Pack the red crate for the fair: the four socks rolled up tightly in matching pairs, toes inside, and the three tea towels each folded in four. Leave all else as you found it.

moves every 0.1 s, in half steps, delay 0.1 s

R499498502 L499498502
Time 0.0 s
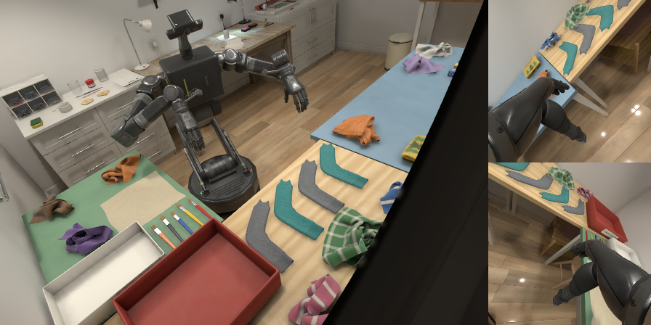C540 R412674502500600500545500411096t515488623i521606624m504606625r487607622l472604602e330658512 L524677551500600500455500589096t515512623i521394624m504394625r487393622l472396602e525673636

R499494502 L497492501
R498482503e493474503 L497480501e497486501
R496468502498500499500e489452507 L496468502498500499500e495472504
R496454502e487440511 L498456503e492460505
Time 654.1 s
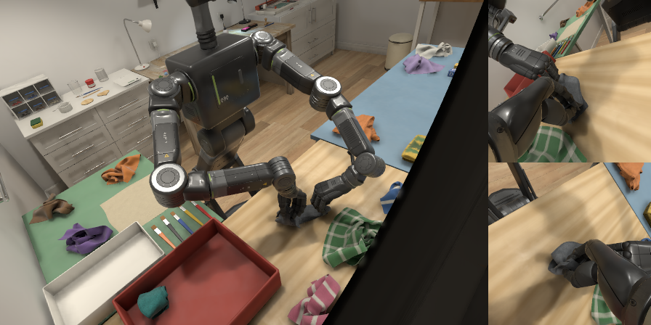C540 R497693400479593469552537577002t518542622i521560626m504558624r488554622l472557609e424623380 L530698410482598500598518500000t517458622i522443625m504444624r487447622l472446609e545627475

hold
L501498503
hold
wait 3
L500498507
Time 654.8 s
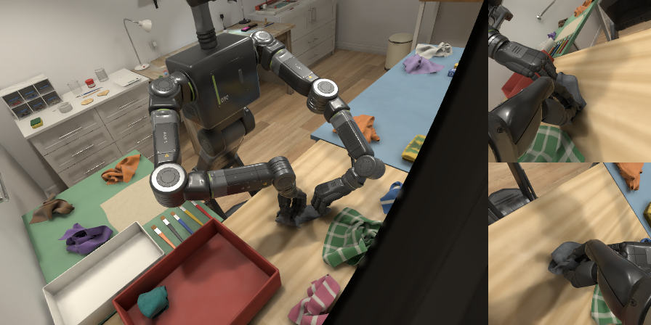C540 R497693400479593469552537577002t518542622i521560626m504558624r488554622l472557609e424623380 L530700410483599500599517499000t517458622i522443625m504444624r487447622l472446609e542627473

hold
hold
hold
hold
L498498503499500497500
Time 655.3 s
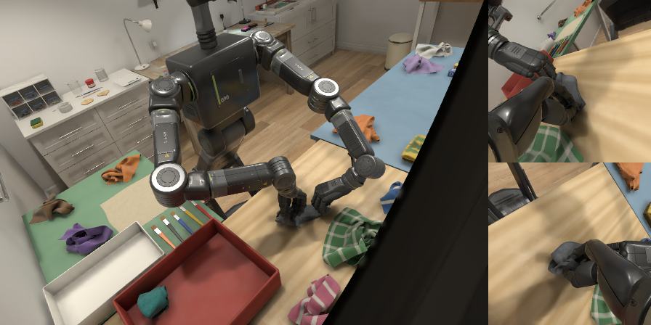C540 R497693400479593469552537577002t518542622i521560626m504558624r488554622l472557609e424623380 L530700411483599500599517499000t517458622i522443625m504444624r487447622l472446609e543628474

L498500503500500493500t500492498i499507498
L501500505t499496499i499505499m500500499r500498500l500497500
L503498507499500497500t499504501i499500499m500497500r500494500l500494500
L506496506t499512502i500494500m500492501r500489500l500492500
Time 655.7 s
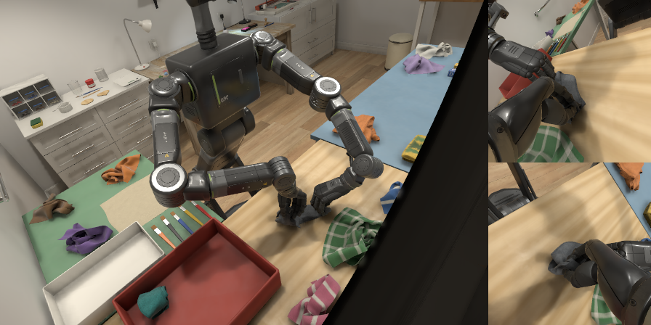C540 R497693400479593469552537577002t518542622i521560626m504558624r488554622l472557609e424623380 L530700411486599500599514499000t517458623i521442626m504444624r487447622l472446609e545627475

L507496504t499509502i500497500m500496501r500494500
L505496503t499511501i500492501m500493501r500492500l501491500
L504496505t500504500i500498500m500498500r500497500l501495500
L504496505t500507500i500493500m500493500r500492500l500492500
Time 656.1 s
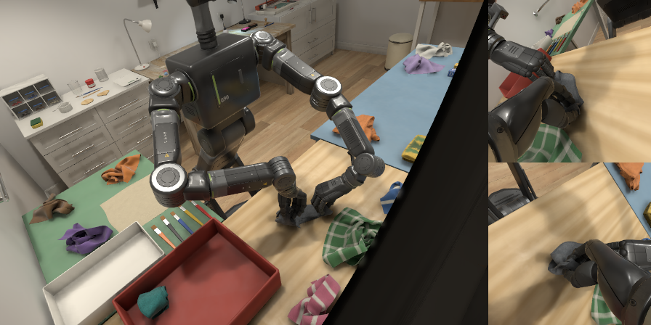C540 R497693400479593469552537577002t518542622i521560626m504558624r488554622l472557609e424623380 L531700411487599500599513499015t515468624i521438626m504438625r487438622l472437610e545627476

L507496504t500501500i500499500m500499500r500498500l500498500
L505496503t500506500i500494500m500494500r500494500l500494500
L504494505500498500500t500502500i500498500m500498500r500499500l500498500
L503478507500494500500t500507500i500493500m500493500r500493500l500493500
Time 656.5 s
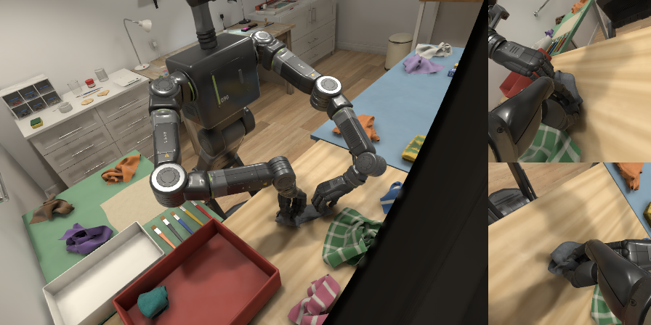C540 R497693400479593469552537577002t518542622i521560626m504558624r488554622l472557609e424623380 L533700412487599500599513499025t515473624i521433626m504433625r487432622l472431610e546627476

L504460509500488500500t500508500i500492500m500492500r500493500l500492500e546472532
L505444515500480500500r500493500
L508440526500474500500
L513442540498468499500i500499500m500499500
